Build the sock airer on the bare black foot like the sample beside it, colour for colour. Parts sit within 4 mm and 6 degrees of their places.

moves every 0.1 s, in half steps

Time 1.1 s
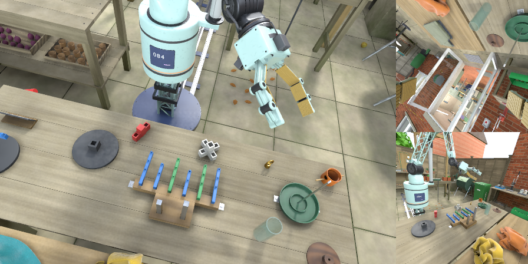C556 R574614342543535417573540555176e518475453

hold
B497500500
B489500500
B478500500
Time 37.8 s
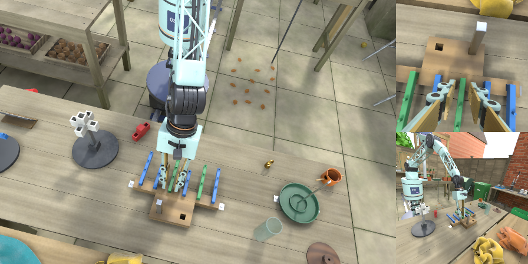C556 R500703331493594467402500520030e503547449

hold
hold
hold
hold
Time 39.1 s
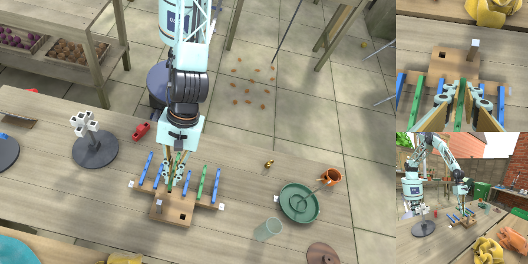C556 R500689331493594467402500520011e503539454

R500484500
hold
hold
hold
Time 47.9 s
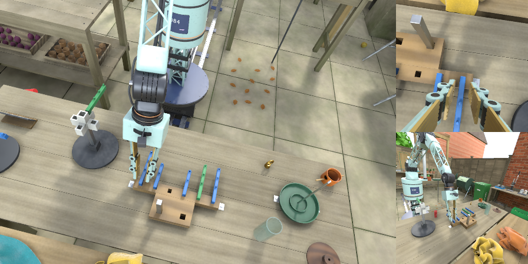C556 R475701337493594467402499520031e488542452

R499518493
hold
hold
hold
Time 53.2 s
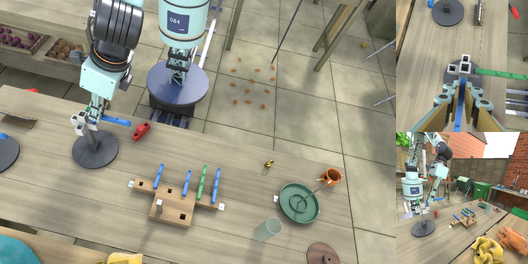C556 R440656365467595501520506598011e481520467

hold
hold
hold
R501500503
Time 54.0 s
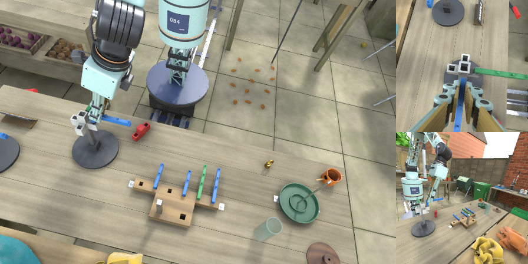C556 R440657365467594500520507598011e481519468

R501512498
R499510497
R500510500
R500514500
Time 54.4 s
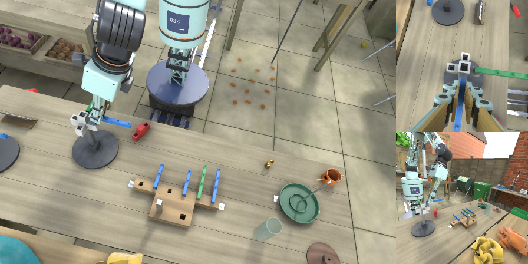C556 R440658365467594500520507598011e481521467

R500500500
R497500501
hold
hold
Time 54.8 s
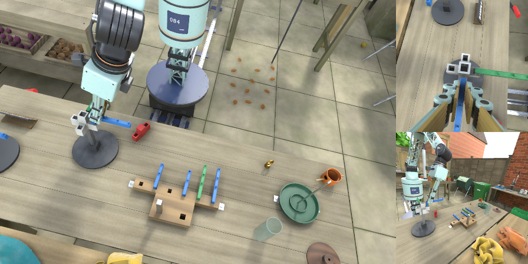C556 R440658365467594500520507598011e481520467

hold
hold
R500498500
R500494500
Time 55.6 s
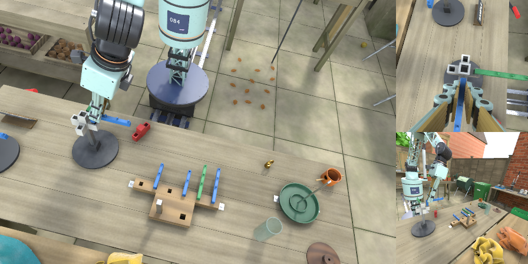C556 R440656365467594500520507598011e481520468

hold
hold
R502500501
R504500500502500501500
R505500498
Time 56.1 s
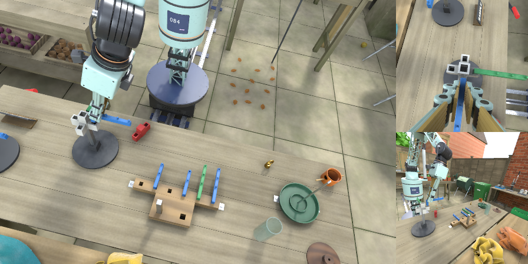C556 R440656365467594500520507598011e482519468

R505502498503500504500
R504500500503500504500
R505500498503500504500
R504500500
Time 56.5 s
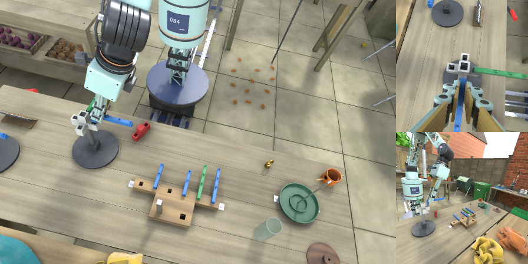C556 R441656365465594502520506598011e483521467

R504502500503500504500
R504500500
R505500498503500504500
R505502498
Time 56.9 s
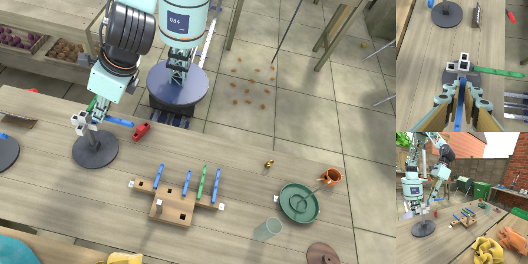C556 R442656365463593503520504598011e484522466

R505506498
R502510501
R500512500
R498512499
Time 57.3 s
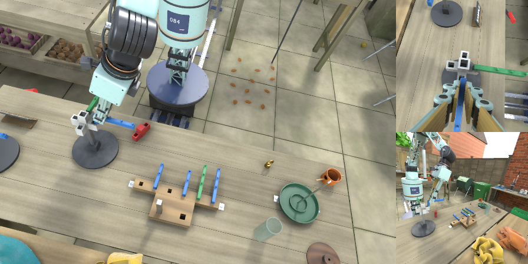C556 R443658365463593504520504598011e485523465

R498510499
R500512500
R499516502
R500500500
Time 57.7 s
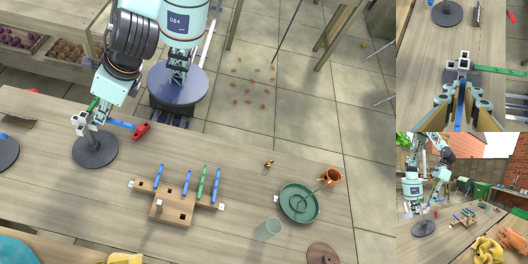C556 R443659365462592503520505598011e485523465

hold
hold
hold
hold
hold
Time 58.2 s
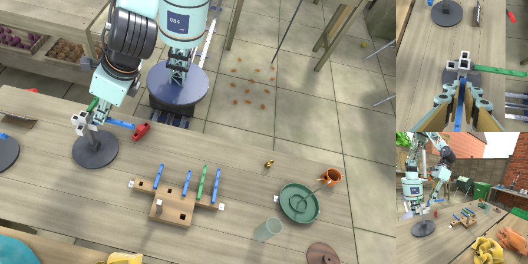C556 R443658365463593504520504598011e485523465

R499502502
R499504502
hold
R498506499
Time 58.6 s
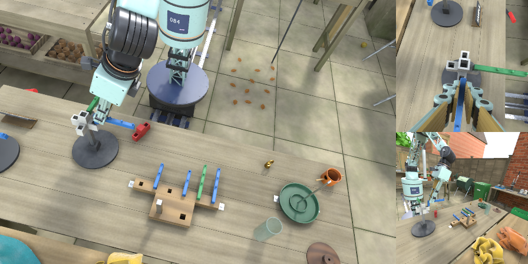C556 R443658365463593503520504598011e485523465

hold
hold
R500506500
R499506502
R496506503
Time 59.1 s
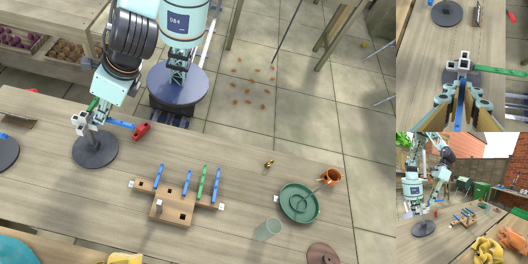C556 R443658365462593503520504598011e485523465

R498506504
hold
R502506501
R503506499
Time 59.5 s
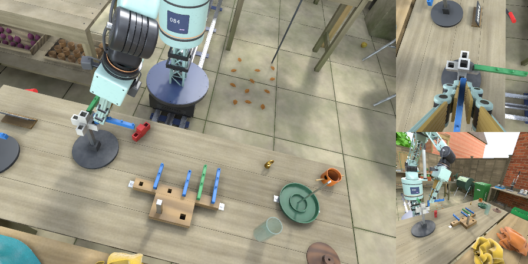C556 R443658365463593503520505598011e485523465

hold
R499506497
hold
R498508499
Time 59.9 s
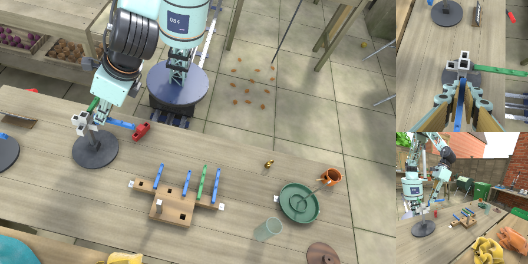C556 R443658365463593504520504598011e485523465

hold
R499506502
hold
hold
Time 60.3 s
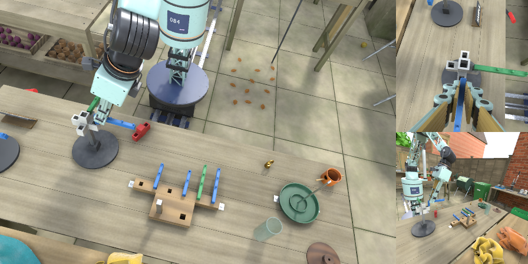C556 R443659365462593503520504598011e485523465

R496506498
R495506497
R492506498
hold
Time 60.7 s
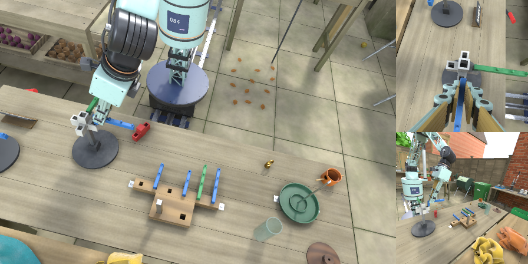C556 R442658365463593504520504598011e485524464

R496506504
R499508506
hold
R499506502
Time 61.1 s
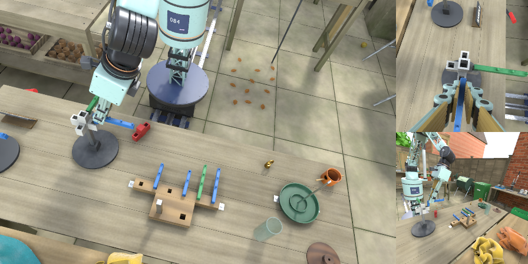C556 R442658365462593503520505598011e485523465

R498506504
R501506503
R503508504
hold
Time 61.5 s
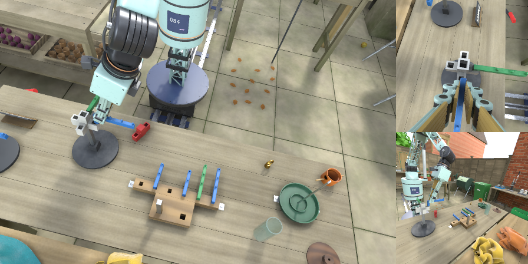C556 R443658366462593503520505598011e485522465

R502506501
R503506499501502498500
hold
R503506499
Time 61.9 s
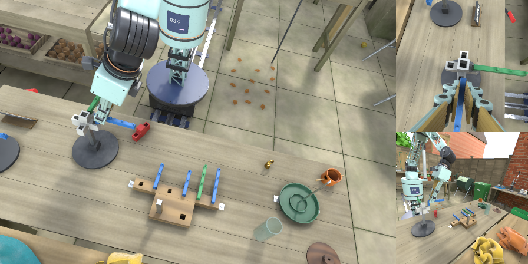C556 R443659365463593504520504598011e485523465

hold
R500506496
R500506500
hold
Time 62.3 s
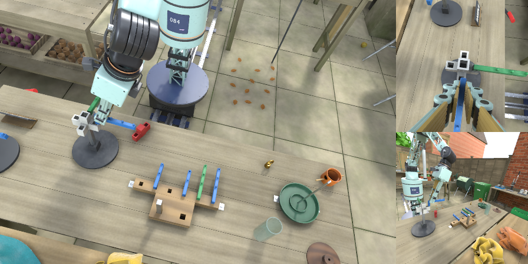C556 R443659365462593504520504598011e485523465

hold
hold
hold
R498508499
R497506496
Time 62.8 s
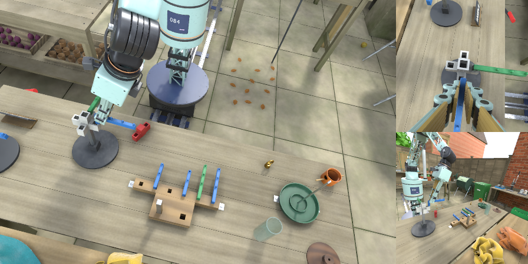C556 R444659365462593504520504598011e485523465

R496506494
hold
R496506498
R496506500
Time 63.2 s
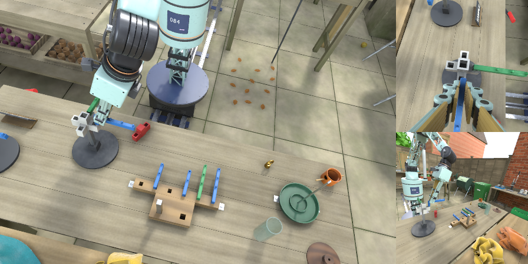C556 R443659364463593504520504598011e485524464

R493506501
hold
hold
R496506503
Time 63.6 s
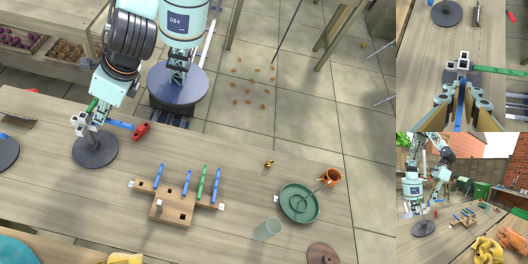C556 R443658364463593504520504598011e485524464

hold
R496506504
hold
R498506504
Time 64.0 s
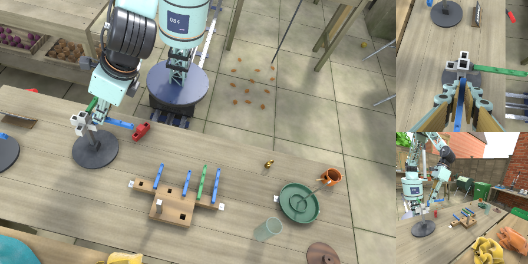C556 R442658365463593503520504598011e485523465

hold
R498508504
R501508503
R501506503
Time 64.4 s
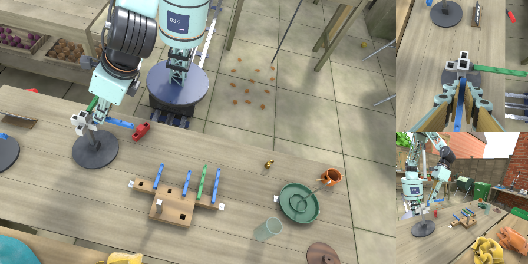C556 R442658365463593503520505598011e485523465

hold
R499506502
R501508503
R504508502
hold
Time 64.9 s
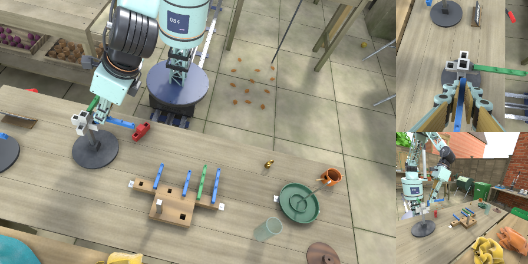C556 R443658366463593503520505598011e485522465

R502506501
hold
R500506500501498498500
hold
hold
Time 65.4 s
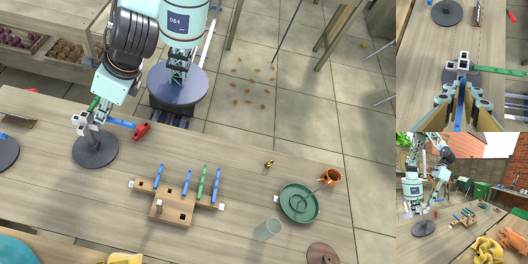C556 R443658365463593503519504598011e485522465

hold
R500508500
hold
R501506498
hold
